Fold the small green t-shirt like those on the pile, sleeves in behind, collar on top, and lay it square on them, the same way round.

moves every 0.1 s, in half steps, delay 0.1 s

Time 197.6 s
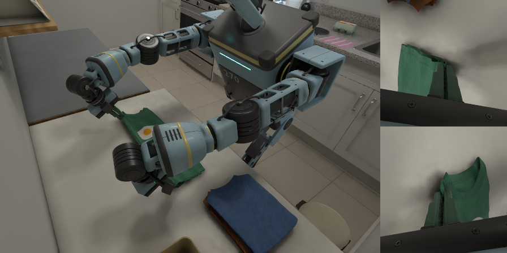C540 R439653439545584531569445548005e463596480 L495653357545584532431555452003e540597371

R497502499
hold
hold
hold
hold
hold
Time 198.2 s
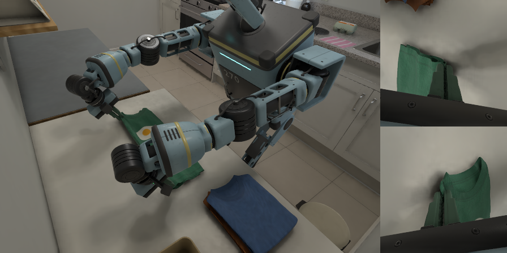C540 R438654438545584531569446548005e463596479 L494654357545584532431555452003e539597373

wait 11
R500500500500500500516 L502500499498502501518
hold
L502500499500500500500
L499500503
R500500500
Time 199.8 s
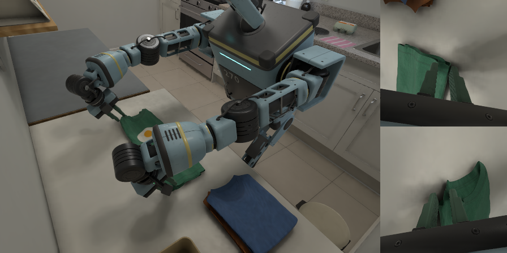C540 R438654438545584531569446547021e463596479 L495654357545584531431554452021e540597371

hold
hold
hold
R499498498 L499498498
R494490497499500503500 L492492495498500501500
R490484494498500504500 L489484493498500504500
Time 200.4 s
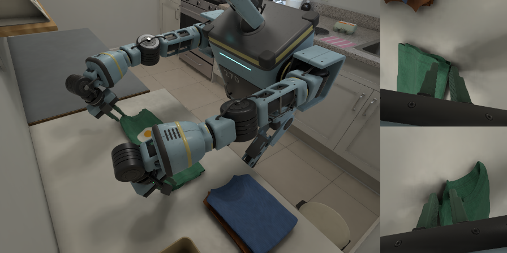C540 R438653438545584531569446547021e464596479 L494653357545584531431554452021e539597372

R488478491496500505500 L489478493496500505500
R489476490495500508500 L488476491495500508500
R489472493494500510500 L488472491493500511500
R487468494491500512500 L489468493491500512500
R491466493488500514500 L491466493490500515500
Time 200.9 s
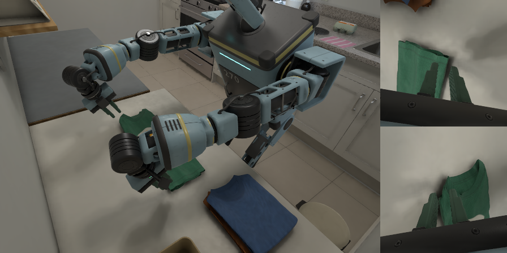C540 R435647436538588527573453550021e463591480 L491647355538589526427546450021e540592370

R494464494489500516500 L492466495489500516500
R495464496489500516500 L495466496489500516500
R499468498488500514500 L499468498490500515500
R501470502489500513500 L500470500490500515500
R501472502491500512500 L501472502492500514500e535466477
